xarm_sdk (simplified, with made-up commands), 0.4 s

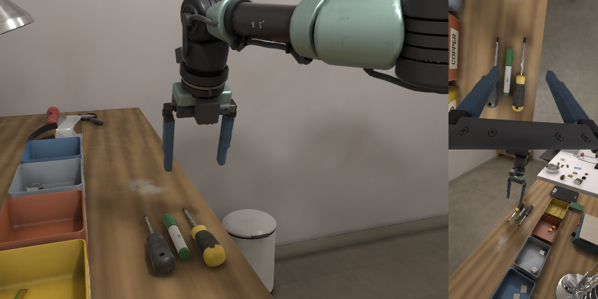R 453 -221 1036, 1 -36 -93, -100 -2 0, 80. Camera 618 420 1262, -30 -90 -30, -95 32 0
arm.set_servo_cartesian([452.7, -221.3, 1035.9, -179.9, -20.9, -89.0])
arm.set_gripper_position(850)

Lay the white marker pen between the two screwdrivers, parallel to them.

arm.set_servo_cartesian([448.1, -221.2, 1041.0, -179.9, -20.9, -88.9])
